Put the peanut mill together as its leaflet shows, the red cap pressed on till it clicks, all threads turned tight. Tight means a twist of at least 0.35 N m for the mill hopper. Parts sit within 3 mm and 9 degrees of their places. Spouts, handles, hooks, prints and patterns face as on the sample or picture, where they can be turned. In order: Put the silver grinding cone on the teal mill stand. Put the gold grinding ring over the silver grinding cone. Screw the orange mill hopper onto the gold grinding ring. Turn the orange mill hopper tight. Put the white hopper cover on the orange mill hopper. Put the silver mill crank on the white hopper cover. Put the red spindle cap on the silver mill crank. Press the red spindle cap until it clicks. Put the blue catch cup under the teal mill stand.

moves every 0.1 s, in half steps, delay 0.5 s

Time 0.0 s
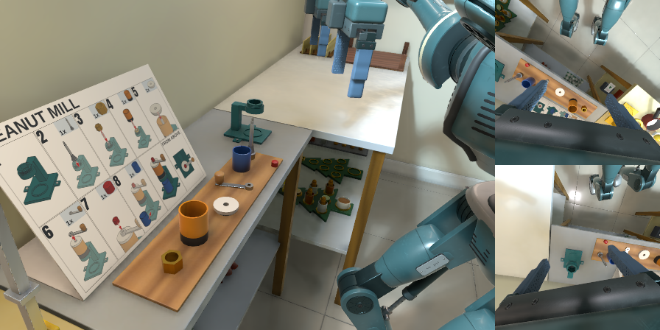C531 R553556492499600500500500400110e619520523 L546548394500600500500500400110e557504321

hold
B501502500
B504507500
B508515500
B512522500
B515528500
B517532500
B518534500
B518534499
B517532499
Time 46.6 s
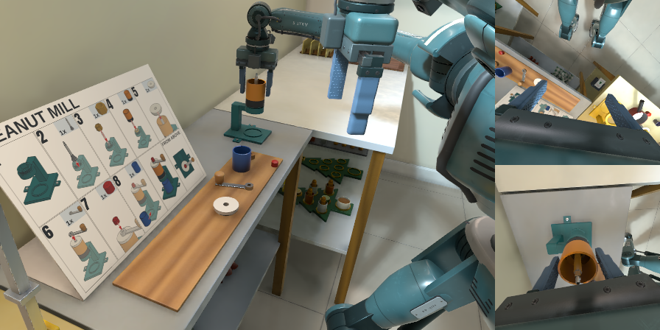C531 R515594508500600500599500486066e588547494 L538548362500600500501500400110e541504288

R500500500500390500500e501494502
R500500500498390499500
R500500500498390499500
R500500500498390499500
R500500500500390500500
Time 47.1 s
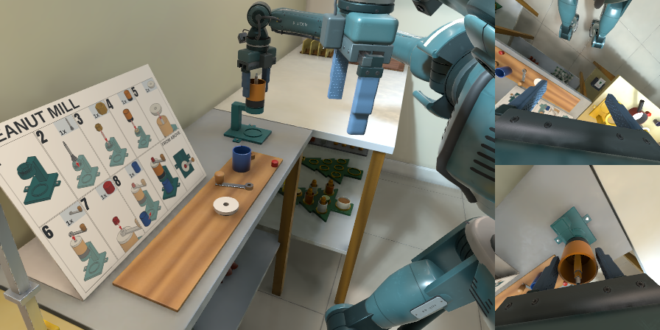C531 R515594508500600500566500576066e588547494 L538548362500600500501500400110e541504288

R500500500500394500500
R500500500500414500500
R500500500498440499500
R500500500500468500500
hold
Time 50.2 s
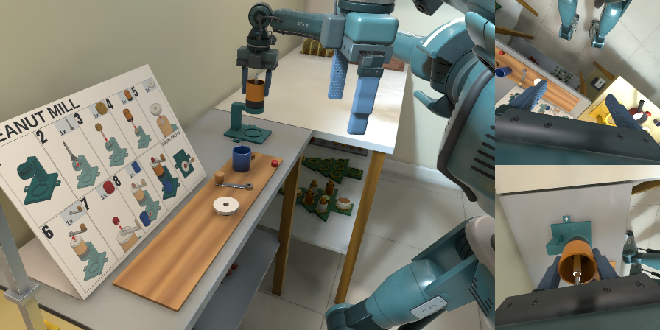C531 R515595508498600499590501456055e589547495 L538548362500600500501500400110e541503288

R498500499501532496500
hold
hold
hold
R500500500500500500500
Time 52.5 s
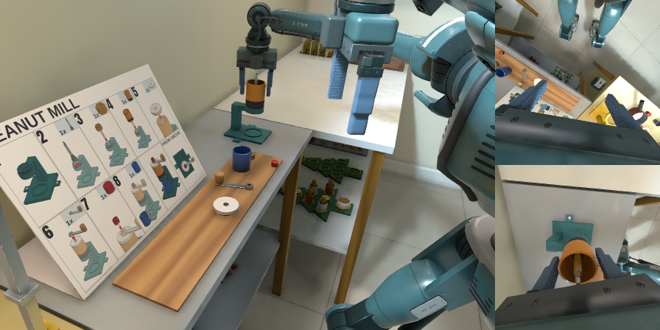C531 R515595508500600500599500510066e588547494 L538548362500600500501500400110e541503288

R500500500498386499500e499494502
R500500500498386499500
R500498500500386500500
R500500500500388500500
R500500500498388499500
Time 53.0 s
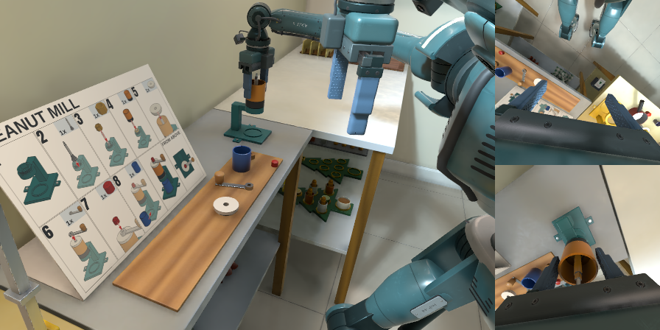C531 R515595508500600500553500585066e588547494 L538548362500600500501500400110e541503288

R500500500498388499500
R500500500498386499500
R500500500500386500500
R500500500500390500500
R500500500500412500500
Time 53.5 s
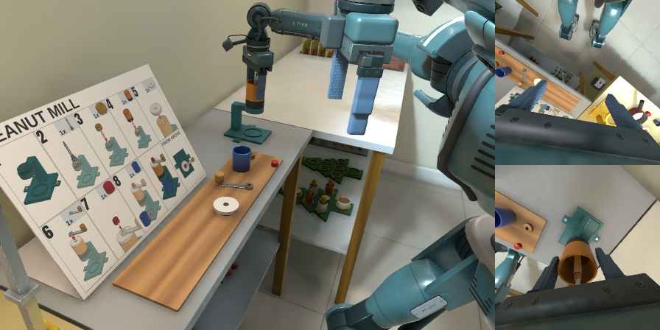C531 R515595508500600500455500589066e588547494 L538548362500600500501500400110e541503288

R502500501500440500500
R500500500500468500500
R500500500
hold
hold
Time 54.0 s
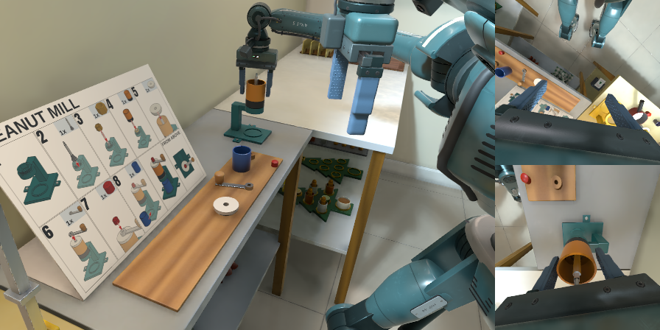C531 R515595508500600500400500501066e588547494 L538548362500600500501500400110e541503288

R500500500500502500460
R500500500500506500460
R500500500500518500460
R498500499500536500490
R498500499500562500490
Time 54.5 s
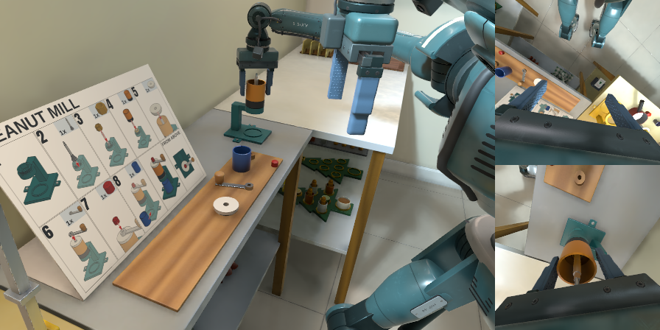C531 R515595508499600500402500481066e588547494 L538548362500600500501500400110e541503288

R498500499500586500490
R498500499500598500500e499494502
R498500499502600501500
R498500499502602501500
R498500499502600501500
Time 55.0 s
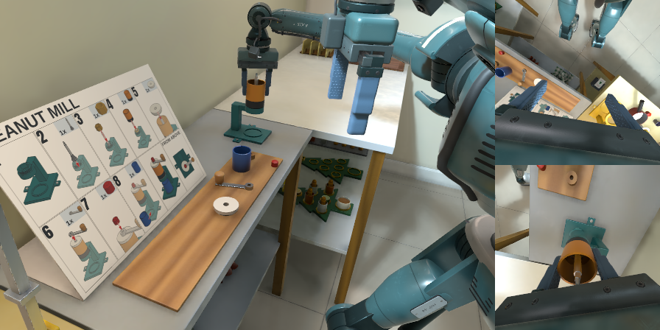C531 R515595508500600500400500500055e588547494 L538548362500600500501500400110e541503288

R498500499502600501500
R498500499502600501500
R498500499502600499500
R498500499502602499500
R498500499502600499500
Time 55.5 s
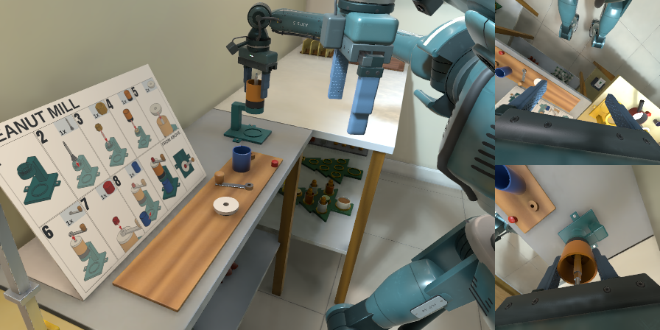C531 R515595508500600499443500582055e588547494 L538548362500600500501500400110e541503288

R498500501502600499500
R498500501502600499500
R498500501502598499500
R498500501503590497500
R498500501503578497500
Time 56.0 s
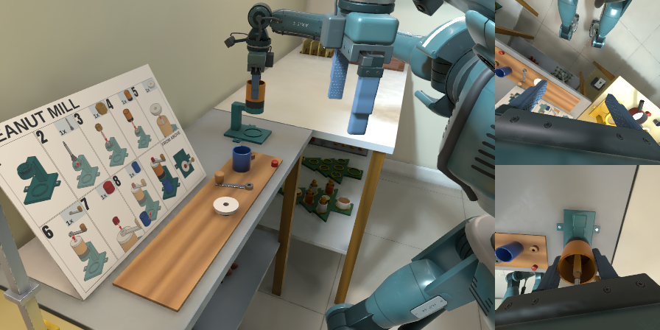C531 R515595508499600499529501596055e589547494 L538548362500600500501500400110e541503288

R499500502503560497500
R499500502503546497500
R499500502503540497500
R498500501503540497500
R498500499503540497500e494496500
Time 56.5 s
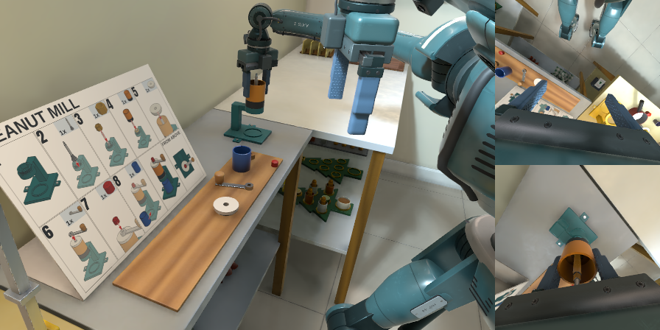C531 R515595508499600499587502550055e589547494 L538548362500600500501500400110e541503288

R500500500503538497500
R499500502503538497500
R499500502501538496500
R499500502501538496500
R500500500501538496500
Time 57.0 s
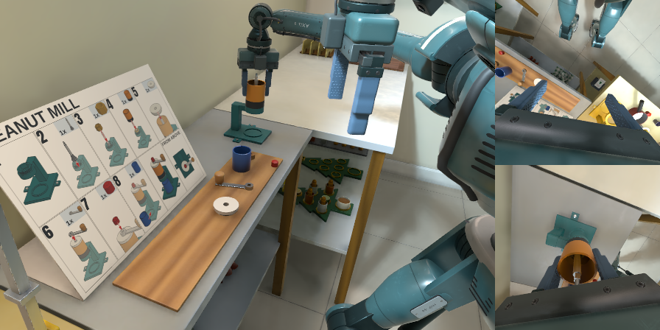C531 R515595508498600499599502510055e589547495 L538548362500600500501500400110e541503288

R500500500501540496500
R500502500501540496500
R500502500501538496500
R500502500501538496500
R500502500501538496500
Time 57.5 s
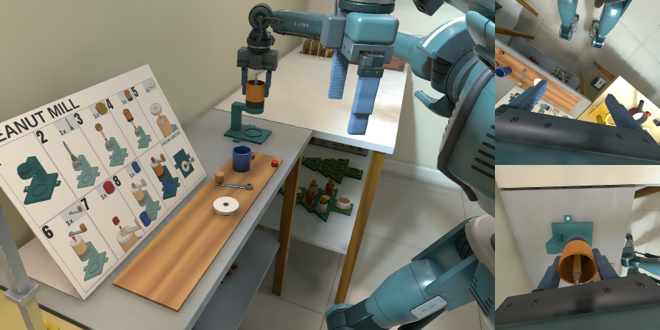C531 R515595508498600499597502476055e589547495 L538548362500600500501500400110e541503288

R500502500501538496500
R500502500501538496500
R500502500501538496500
R500502500501538496500
R500502500501538496500
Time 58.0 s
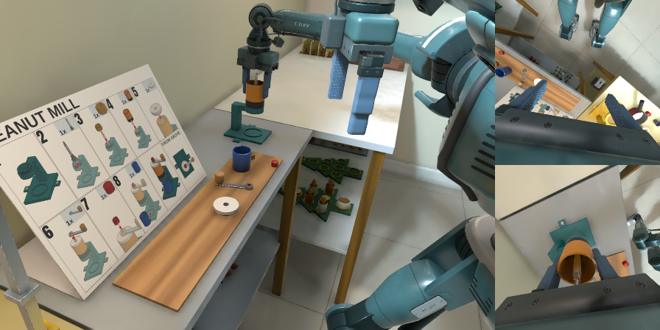C531 R515595508498600500583501444055e589547495 L538548362500600500501500400110e541503288

R500502500501538496500
R500502500501538496500
R500502500501538496500
R500502500501540496500
R500502500499540496500
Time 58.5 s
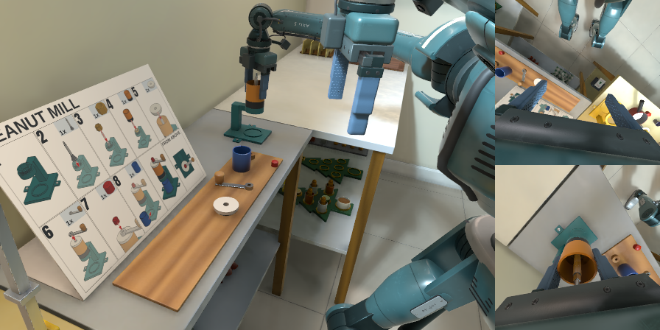C531 R515595508498600500559501419055e589547495 L538548362500600500501500400110e541503288

R500502500499538496500
R500500500500490500500
hold
hold
hold
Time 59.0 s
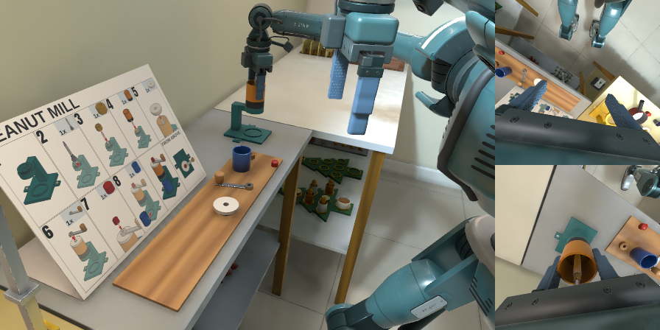C531 R515595508499600500529501404055e589547495 L538548362500600500501500400110e541503288

hold
R498500499499498502500
R498500499499506502500
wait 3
R500500500499508502521
hold
hold
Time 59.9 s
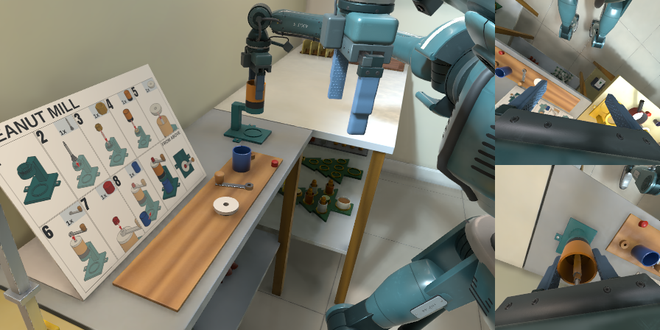C531 R515595508499600500528500404055e589548494 L538548362500600500501500400110e541503288

hold
hold
R500500500500500500500
hold
hold
R500492500
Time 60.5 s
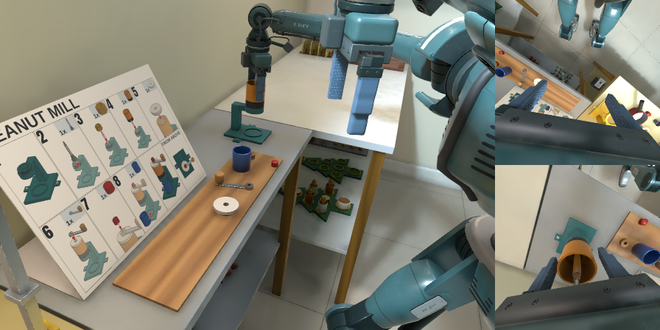C531 R515595508499600500525500403076e589548494 L538548362500600500501500400110e541503288

R500480500
R499458498500492500500
R497436495500482500500
R497422482500476500500
R496418463500472500500
R492436441500470500500
R489464422500470500500
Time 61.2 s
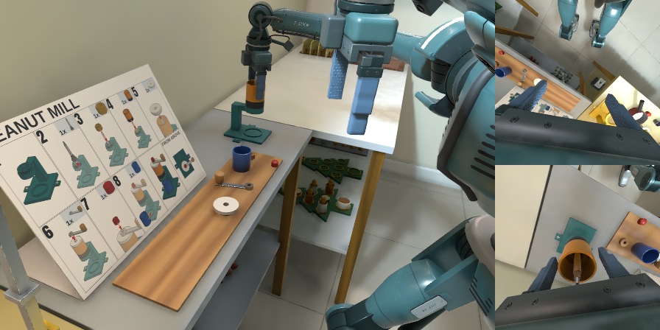C531 R515593508499600500525500403076e589547495 L538548362500600500501500400110e541503288

R486494409501470498500
R487520401501468498500
R486536396498466499500
R486544396498464499500
R486546396498464499500e472510490
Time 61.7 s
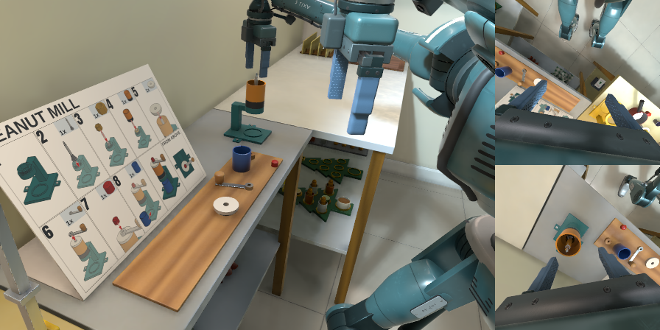C531 R514575501498600500545501411076e585545494 L538548362500600500501500400110e541503288

R485548398500466500500e466510486
R485546398500466500500
R485546398500466500500
R487548399498466499500
R487548401498466499500
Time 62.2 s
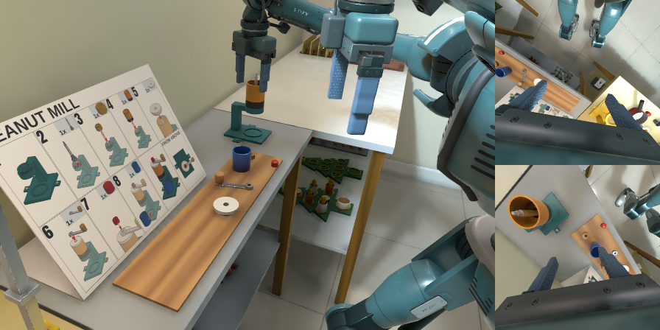C531 R510580475499600500569501428076e580547492 L538548362500600500501500400110e541503288

R487548401500466500500
R486550402500466500500
R486554402500464500500
R486558404500464500500
R488560411499468502500
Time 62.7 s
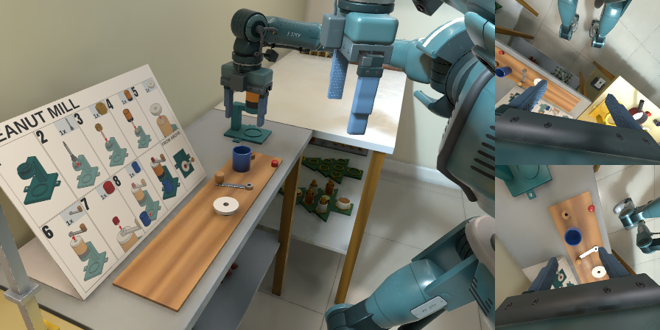C531 R506592448499600500588501453076e569552487 L538548362500600500501500400110e541503288

R490560424498470501500
R493554444498476499500
R494544469500484500500
R498528487500492500500
R499512498
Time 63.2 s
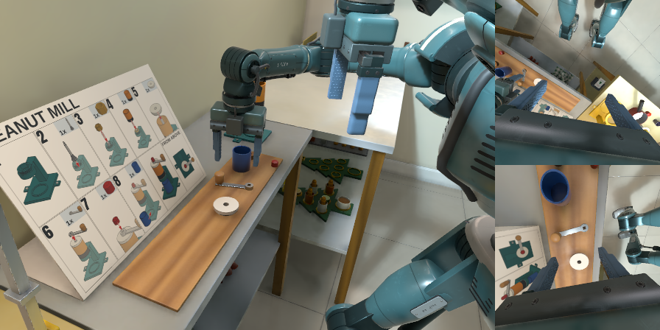C531 R502607420499600501599501486076e553561473 L538548362500600500501500400110e541503288

hold
hold
hold
hold
hold
